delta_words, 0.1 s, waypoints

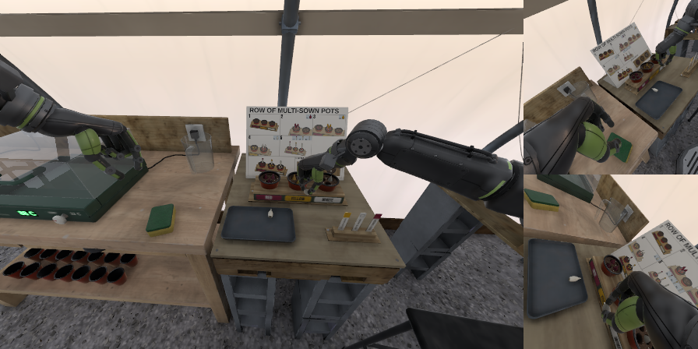R 138 349 409, -1 100 -1, -64 0 77, 3, tips 15 33 124, 16 58 126, 6 44 69, -10 41 61, -22 40 55. L -285 207 308, 24 97 -11, -40 -1 -92, 12, tips 15 -28 124, 15 -66 125, 6 -43 75, -10 -40 66, -21 -39 60. Base. Camera 460, 0 58 81, 100 0 0

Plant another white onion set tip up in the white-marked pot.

R right 18 up 5 away 21 tipnear 5 cw 10 tipleft 7 close 2t501505499i501495498m500500500r500500501l501499500 L right 0 tipaway 0 close 1t501499500i499500500m500500500r500500500l501500500 B500501500
